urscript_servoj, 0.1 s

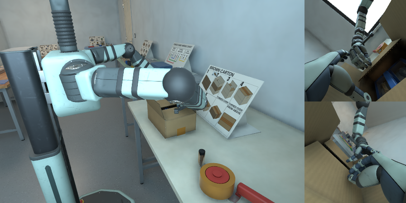R joints 96 46 54 95 -8 -30 -101, 510 -66 903, 9 52 -85, 15 83 53, 2, tips 13 34 103, 17 49 105, 4 49 105, -10 49 102. L joints 101 16 18 72 -64 -24 -66, 530 -5 918, 3 -64 -77, -4 77 -64, 81, tips 13 31 89, 18 -110 90, 3 -110 91, -11 -111 88. Torso joints 705. Base. Camera 73 -790 1282, 34 86 -38, 92 -39 -5
servoj([1.6827, 0.8065, 0.9499, 1.6621, -0.1397, -0.5236, -1.7595]) # right
rq_move(250) # right
set_thumb([0.013, 0.034, 0.103]) # right
set_index([0.017, 0.049, 0.105]) # right
set_middle([0.004, 0.049, 0.105]) # right
set_ring([-0.010, 0.049, 0.102]) # right
servoj([1.7610, 0.2711, 0.3157, 1.2551, -1.1118, -0.4158, -1.1433]) # left
rq_move(0) # left
set_thumb([0.013, 0.031, 0.089]) # left
set_index([0.018, -0.110, 0.090]) # left
set_middle([0.003, -0.110, 0.091]) # left
set_ring([-0.011, -0.111, 0.088]) # left
set_torso([0.705])
set_base([0.000, 0.000, 0.0000])

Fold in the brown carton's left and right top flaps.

servoj([1.7513, 0.8694, 0.9353, 1.6989, -0.1101, -0.5565, -1.7430]) # right
rq_move(239) # right
set_thumb([0.013, 0.030, 0.105]) # right
set_index([0.018, 0.049, 0.105]) # right
set_middle([0.004, 0.048, 0.105]) # right
servoj([1.7794, 0.2545, 0.2981, 1.2680, -1.0859, -0.4108, -1.1402]) # left
set_thumb([0.014, 0.031, 0.090]) # left
set_middle([0.003, -0.111, 0.091]) # left
set_base([0.000, 0.000, -0.0004])
